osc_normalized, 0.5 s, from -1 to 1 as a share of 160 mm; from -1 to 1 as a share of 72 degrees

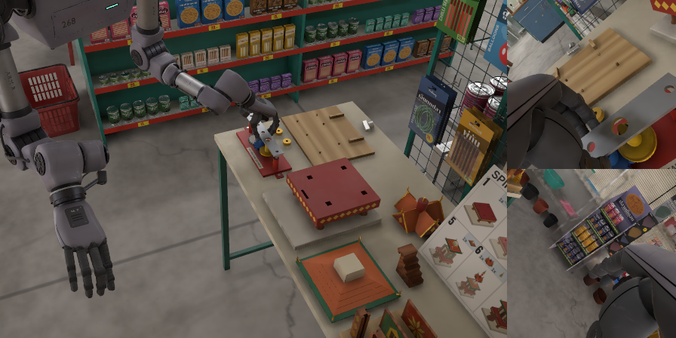R 516 -362 267, 18 -28 -94, 96 -16 23, 96, tips 15 -12 123, 26 105 124, 5 106 125, -16 106 122, -40 102 103. L 321 373 80, -2 0 -100, -44 -90 1, 29, tips 16 -24 124, 22 -68 125, 5 -68 125, -12 -43 56, -28 -40 51. Base. Camera 1129 -597 1065, -49 56 -67, 75 67 1

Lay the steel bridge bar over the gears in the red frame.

[0.000, 0.000, 0.000, 0.000, 0.000, 0.000, -1.00, 0.000, 0.000, 0.000, 0.000, 0.000, 0.000, 0.000, 0.000, 0.000, 0.000, 0.000, 0.000, 0.000, 0.000, 0.000, -0.001, -0.001, -0.056, 0.010, -0.001, 0.000, 0.71, 0.000, 0.000, 0.000, 0.000, 0.000, 0.000, 0.000, 0.000, 0.000, 0.000, 0.000, 0.000, 0.000, 0.000, 0.000, 0.000, 0.000, 0.000]
